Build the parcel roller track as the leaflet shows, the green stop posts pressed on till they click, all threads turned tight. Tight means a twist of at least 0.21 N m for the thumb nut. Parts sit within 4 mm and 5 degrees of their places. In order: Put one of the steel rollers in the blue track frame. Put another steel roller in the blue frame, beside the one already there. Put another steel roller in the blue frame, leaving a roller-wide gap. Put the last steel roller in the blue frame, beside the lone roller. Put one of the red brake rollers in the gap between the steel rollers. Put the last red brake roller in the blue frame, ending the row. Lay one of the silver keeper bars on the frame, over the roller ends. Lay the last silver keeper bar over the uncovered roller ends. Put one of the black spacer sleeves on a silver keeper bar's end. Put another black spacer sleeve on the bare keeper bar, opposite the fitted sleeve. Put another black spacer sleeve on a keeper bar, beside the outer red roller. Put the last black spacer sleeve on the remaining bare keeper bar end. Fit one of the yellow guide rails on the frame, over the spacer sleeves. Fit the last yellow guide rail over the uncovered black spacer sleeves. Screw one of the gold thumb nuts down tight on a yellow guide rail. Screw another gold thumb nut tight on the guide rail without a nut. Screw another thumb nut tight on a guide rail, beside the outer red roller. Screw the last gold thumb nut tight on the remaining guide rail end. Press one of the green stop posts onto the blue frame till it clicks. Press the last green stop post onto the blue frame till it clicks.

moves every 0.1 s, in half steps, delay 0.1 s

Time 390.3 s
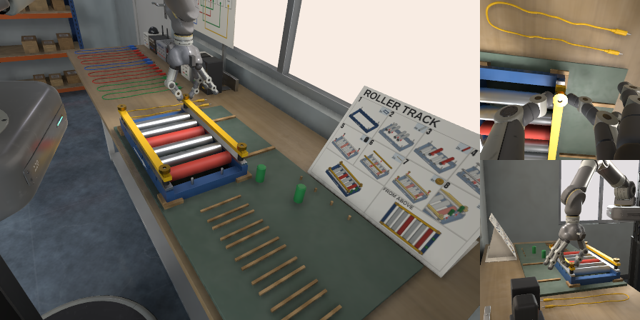C536 R462609493500600501582500557021t500477676i530606671m500521678r470608670e449491407

Ri500493503r500497501
hold
Ri500497501r500496502
R502498499500500500500i500498501r500494503
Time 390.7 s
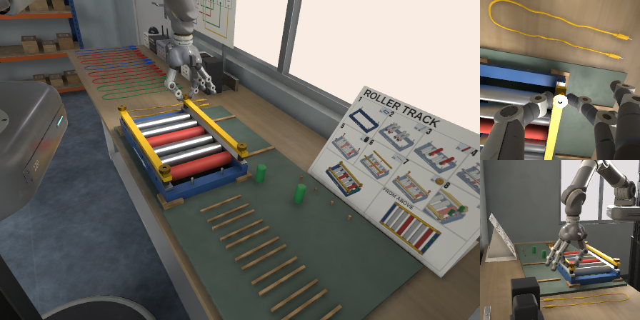C536 R462609493500600501576500565020t500477675i530597675m500521678r470604672e450491407

hold
hold
Rr500497501
hold
R500500500500500500500
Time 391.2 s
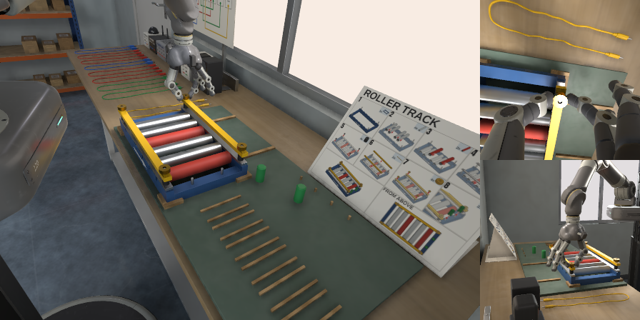C536 R462609493500600501577500564020t500477675i530595676m500521678r470597675e450491407

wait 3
R503500497t500514495m500479492r500499500
R505500496t500502499m500496499r500499500
R505500496t500499500m500501500r500501500
Rt500498500m500502500r500501500
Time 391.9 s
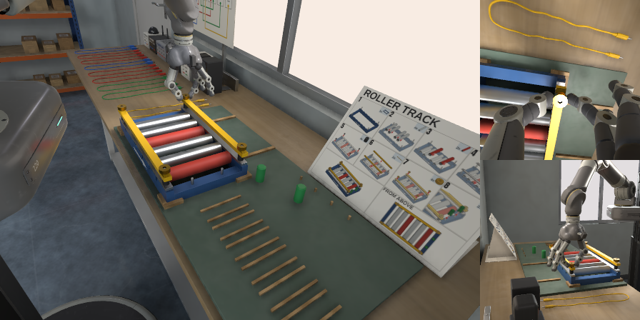C536 R462609493500600501577500564023t500476676i530595676m500522678r470594676e450491407

Rt500497500m500503500
Rt500494500i500505497m500506500r500505498
Rt500493500i500516491m500506500r500516491
Rt500495500i500520488r500517490
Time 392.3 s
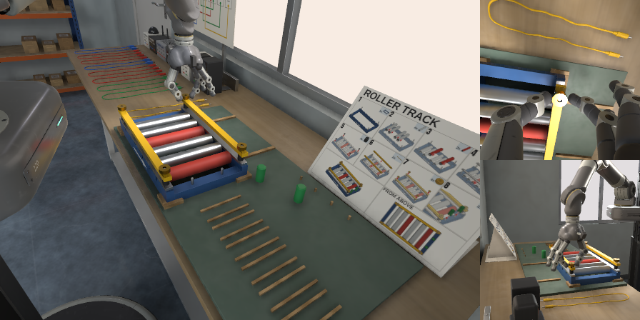C536 R463609492500600501577500564029t500473676i530596676m500525678r470597676e450491407

Rt500498500i500519488r500516489
R499488498500502500500i500515490r500514489
R499472498r500511491
R500450497i500506495
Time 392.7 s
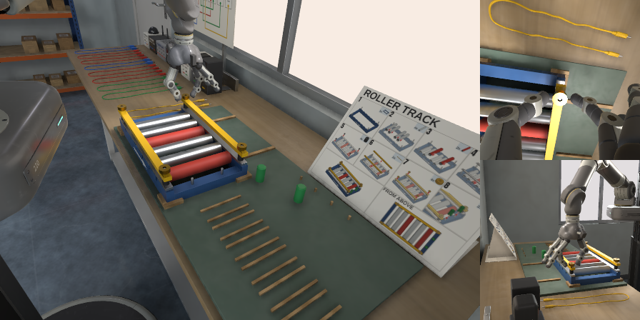C536 R463607492500600501577500564038t500468676i530621660m500530678r470619661e450490406

R503432495
R517434480r500502499
R533450459
R551472436498502501500
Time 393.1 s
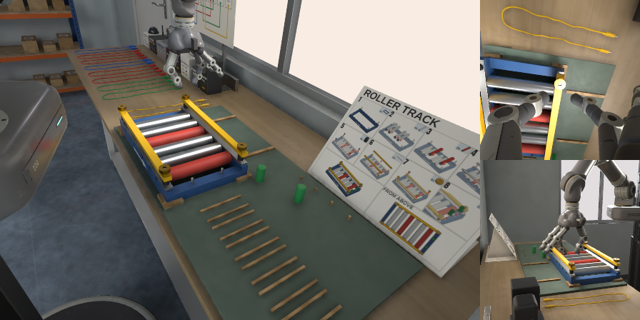C536 R465594489500600501577499564038t500468676i530624657m500530678r470625657e450482402

R565492419498504501500
R573504409
R576510407497504500500
R576512407
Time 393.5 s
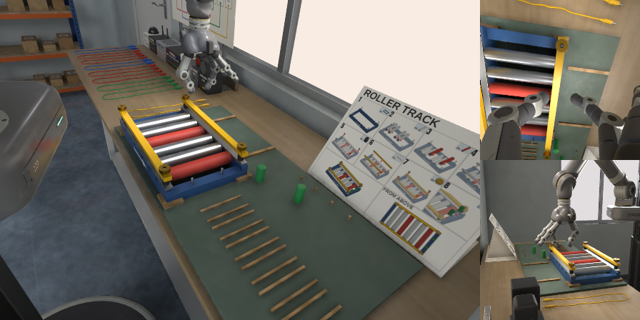C536 R480592471500600501578499562038t500468676i530625657m500530678r470625657e456472391

R574512408500504500500
R576510407500504500500
R574510405498504501500
R576512407
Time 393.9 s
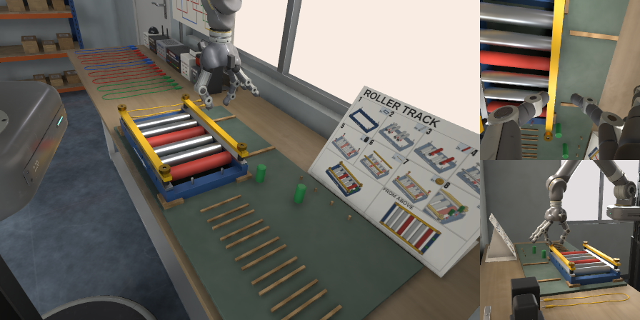C536 R496595450500600501580499560038t500468676i530625657m500530678r470625657e464466380

R576514407500504500500e537492448
R576512407499504498500e535494449
R576510407497504500500
R573514409498504501500
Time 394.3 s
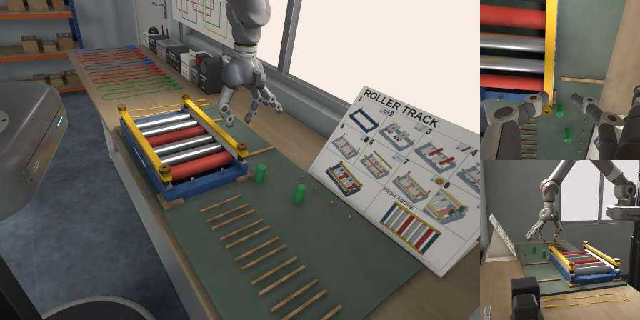C536 R513598430500600500582500558038t500468676i530625657m500530678r470625657e472464368

R573520409500504500500
R562532424
R543548448
R522554473
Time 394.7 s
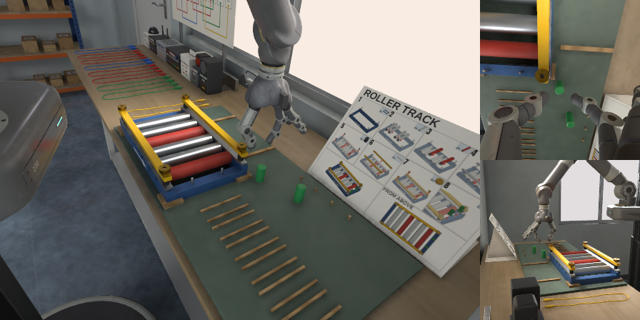C536 R528604412500600500583500556038t500468676i530625657m500530678r470625657e479465359

R508550491
R500532497
R499512498
hold
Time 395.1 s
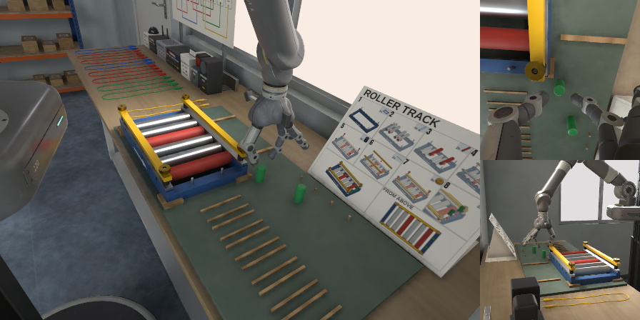C536 R529613409500600500583500556038t500468676i530625657m500530678r470625657e484471359

hold
R500514500500502500500
R500530500
R498536501
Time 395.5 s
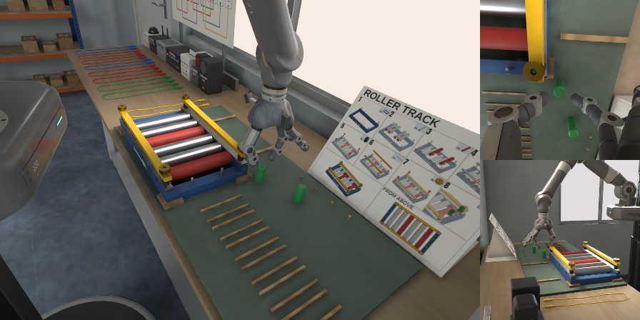C536 R529615409500600500583500555038t500468676i530625657m500530678r470625657e484472360

R498532501
R500524500
R499518498
R500510500
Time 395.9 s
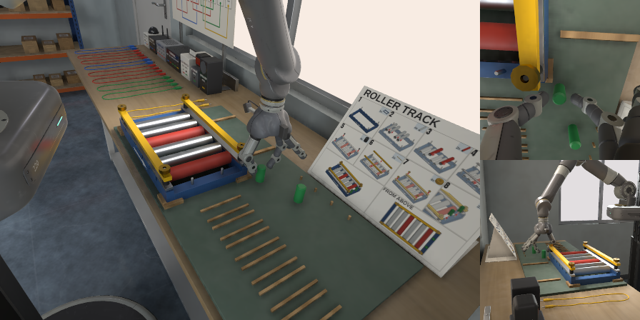C536 R529621409500600500583500555038t500468676i530625657m500530678r470625657e487476362

R500504500
hold
hold
Rt500504500m500495500
R499502498t500505500m500494500
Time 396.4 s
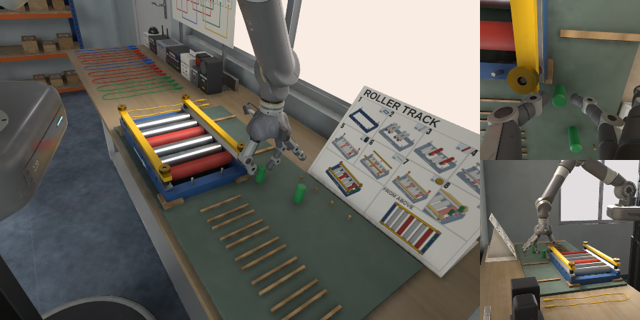C536 R529622409500600500583500555038t500468676i530625657m500530678r470625657e487477363

Rt500505500m500494500
Rt500505500m500494500
Rt500505500m500494500
Rt500505500m500494500
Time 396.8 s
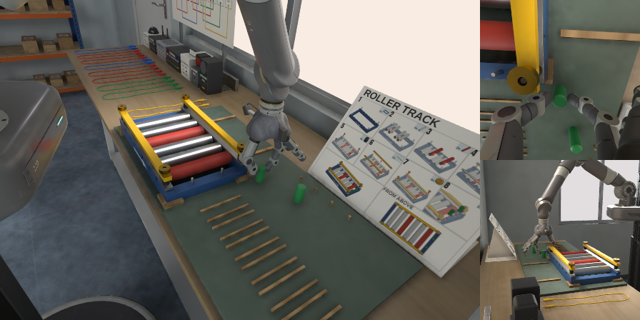C536 R529623409500600500583500555025t500474676i530625657m500522678r470625657e487477363

Rt500501500m500498499
Rt500508497i500497503m500486494r500498502
Rt500517493i500493506m500473487r500495505
Rt500523490i500493506m500466483r500491507
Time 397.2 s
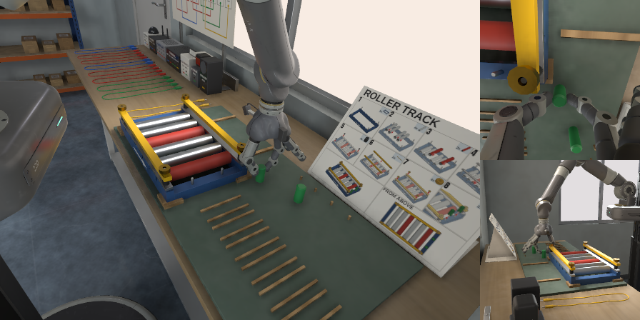C536 R529623409500600500583500555021t500476676i530623658m500520678r470624658e487477362

R502498499t500522491i500492506r500492507
R502484499i500492506r500492506
R500468500i500492506r500492506
R498448501500504500500i500492505r500492505
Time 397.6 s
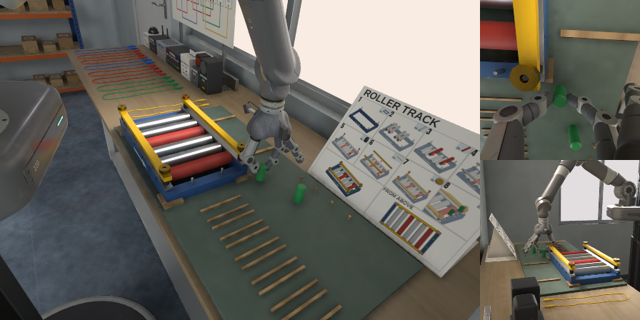C536 R529621409500600500583500555019t500477675i530615665m500520677r470615665e487476362

R497432500500508500500i500492505r500492505
R494426500500514500500i500493504r500494504
R486430496500522500500i500492504r500494503
R475442495498522501500
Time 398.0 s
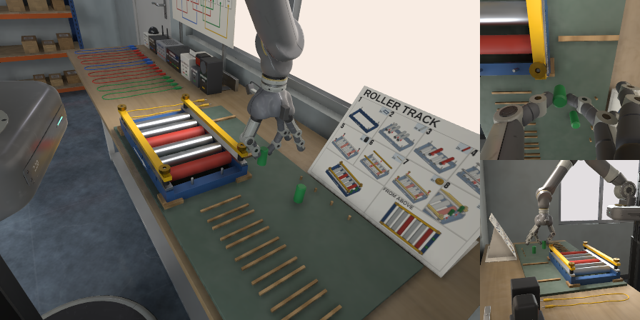C536 R529608409500600500587499550019t500477675i530605671m500520677r470605672e481467359

R459456492498520501500i500494503
R446466488500522500500i500494502r500496502
R435472485500524500500r500495502
R429480484498524501500
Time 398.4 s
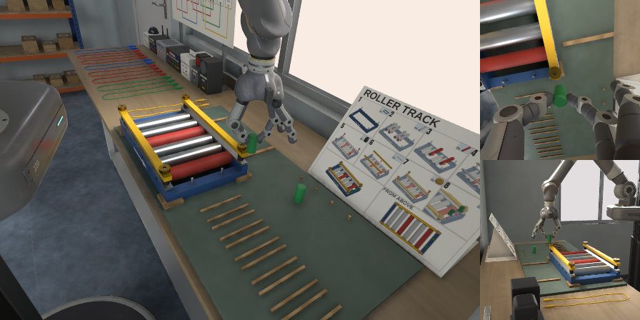C536 R518596407501600500595499532019t500477675i530596676m500520677r470599674e472457357

R432490487498524501500
R443506491500520503500r500498501
R458522491500518503500
R474540494498516501500
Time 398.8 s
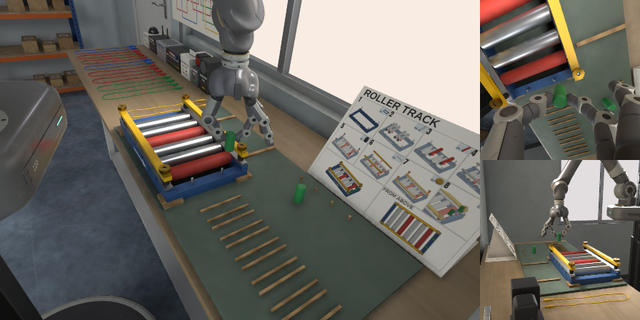C536 R504596404500600500599500515019t500477675i530594676m500520677r470595676e462451357

R486552496500514500500
R494550500
R499540498
R500522500500500500500
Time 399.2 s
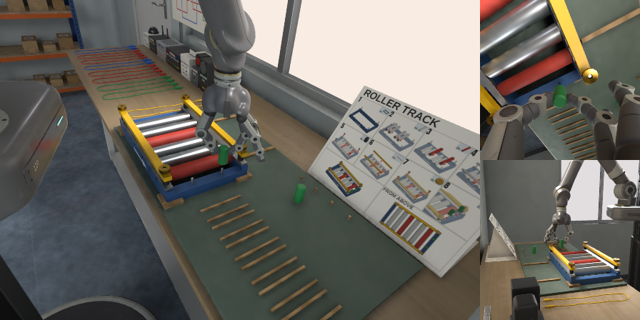C536 R502605404500600500600500507019t500477675i530594676m500520677r470594677e465454361

hold
hold
hold
hold
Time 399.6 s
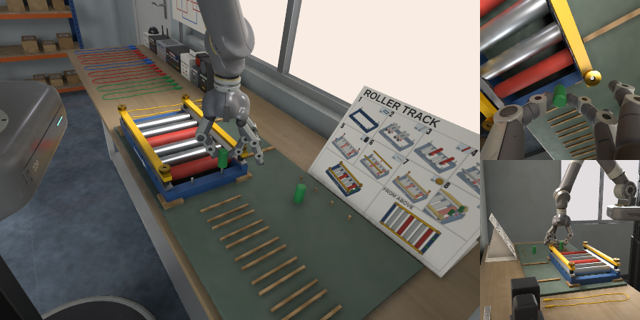C536 R502608404500600500600500507019t500477675i530594676m500520677r470594677e466456363

R500502500e505502496
R500504500e504504499
R498504501499500498500e501504504
R498504501e500502506
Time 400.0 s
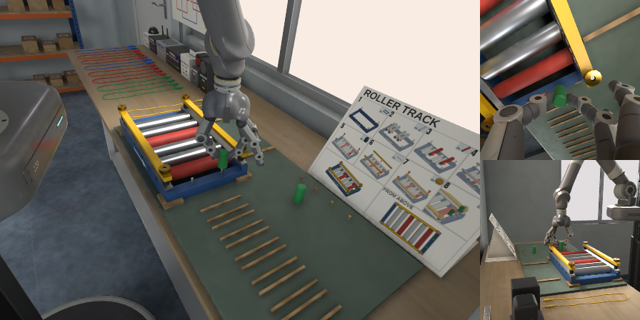C536 R502609404500600500600500507019t500477675i530594676m500520677r470594677e467457362

R497508500
R499510498
R500512500
R500510500
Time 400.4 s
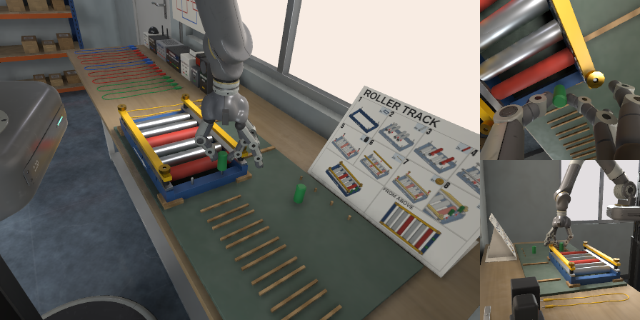C536 R501610404501600499600499507019t500477675i530594676m500520677r470594677e467457364

R500510500
R500510500
R500510500
R500512500
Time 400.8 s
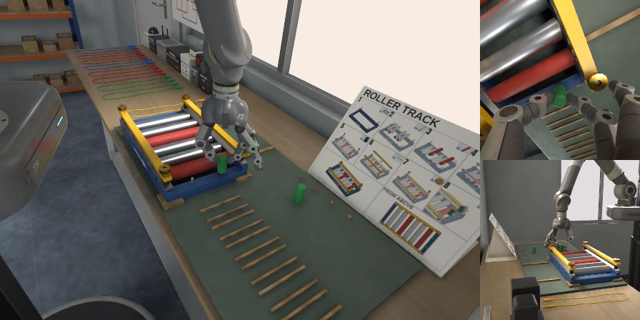C536 R501613404501600499600499507019t500477675i530594676m500520677r470594677e468459365

R500512500
R500510500
hold
hold
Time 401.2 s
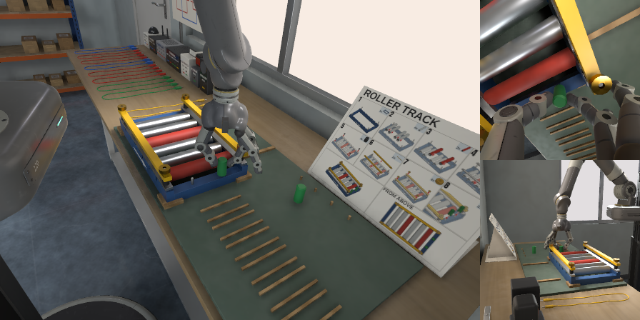C536 R501615404501600499600499507019t500477675i530594676m500520677r470594677e469460366

R500504500
R500508500
R500510500
R500512500
R500514500
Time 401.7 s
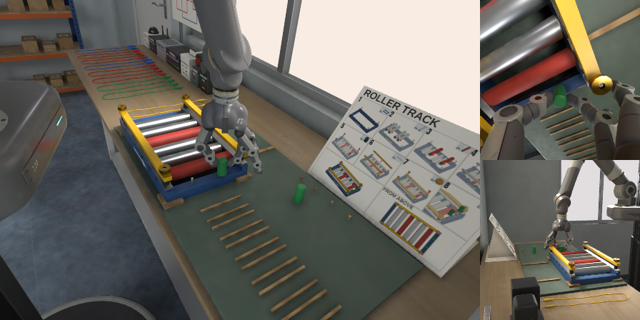C536 R501615404501600499600499507019t500477675i530594676m500520677r470594677e470461366

R500516500
R500516500
hold
R500510500
R500502500
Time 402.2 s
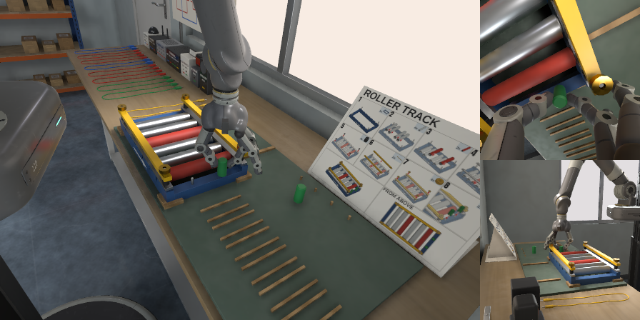C536 R501616404501600499600499507019t500478675i530594676m500520677r470594677e470461367

R500498500
R500492500
hold
hold
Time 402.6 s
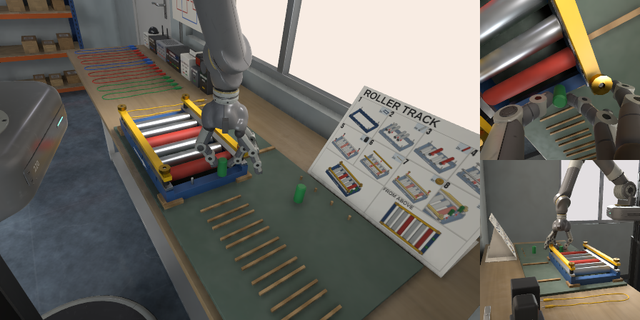C536 R502615404501600499600499507019t500477675i530594676m500520677r470594677e469461366

R500494500t500516494m500474489
R500496500t500506498m500491497
Rt500499500m500501500
Rt500498500m500502500
Rt500497500m500503500
Rt500496500m500503500
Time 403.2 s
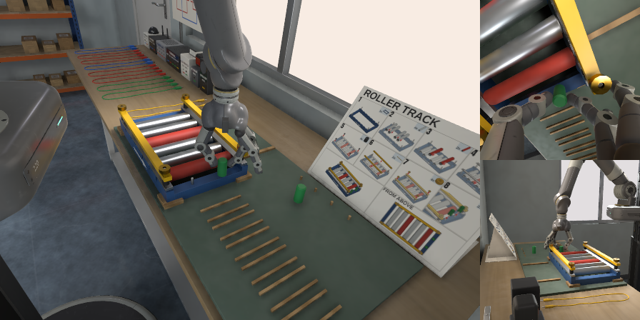C536 R502615404501600499600499507024t500475676i530594676m500522678r470594677e469460366

Rt500493500i500513493m500507500r500515492
Rt500495500i500522488r500520489
Rr500523485
Ri500513492r500516489
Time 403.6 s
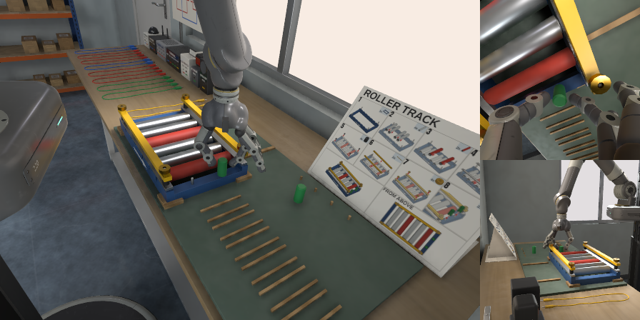C536 R502615404501600499600499507033t500470676i530601673m500527678r470602673e469460366

R499494498i500510492r500511492
R499478498i500508493r500506495
R504464499i500506495
R513458497r500502498
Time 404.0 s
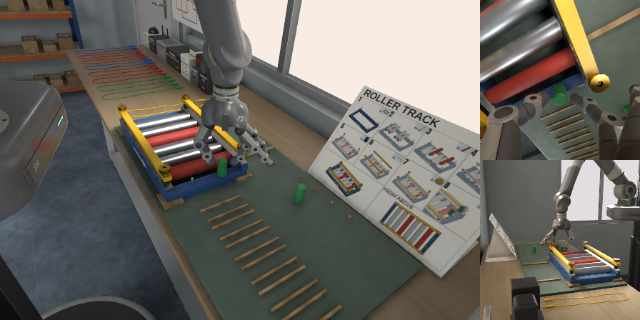C536 R501614404501600499600499507038t500468676i530620661m500529678r470623658e468459365

R530462493r500503497
R552472487
R575482481r500504496
R594494475
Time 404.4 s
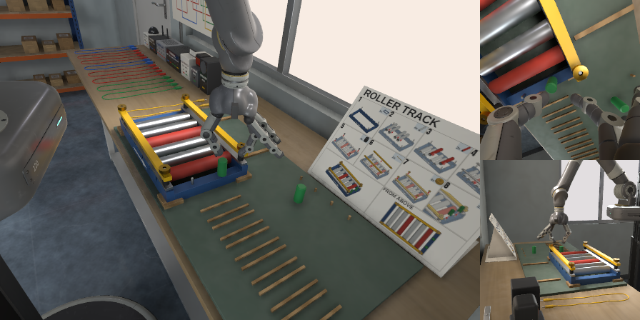C536 R506605403501600499600499507038t500468676i530625657m500529678r470622660e468456360

R607500475
R613504472
R612508471
R609510471
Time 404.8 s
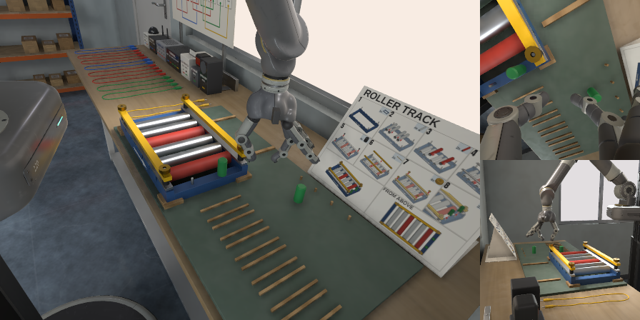C536 R531604397500600499600500507038t500468676i530625657m500529678r470622660e478462355

R597514475502500499500
R577522482
R548528488
R520532496
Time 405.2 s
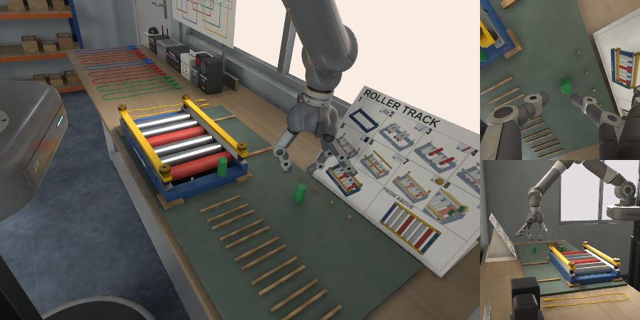C536 R552608391500600500600500507038t500468676i530625657m500529678r470622660e489473353

R504526499
R500514500
hold
hold
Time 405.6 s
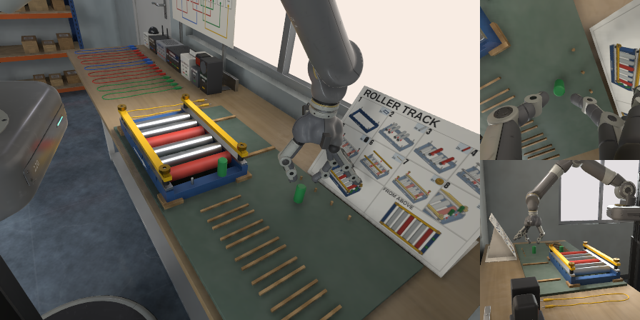C536 R555613391500600500600500507038t500468676i530625657m500529678r470622660e491478353

hold
R500514500501502502500
R499530498
R499534498
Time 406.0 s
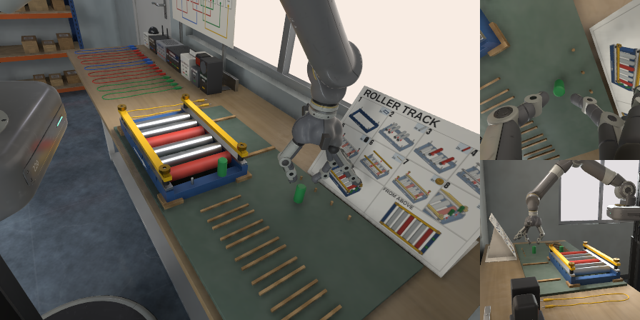C536 R555614391500600500600500506038t500468676i530625657m500529678r470622660e492478353

R500530500
R497524500
R499520498
hold
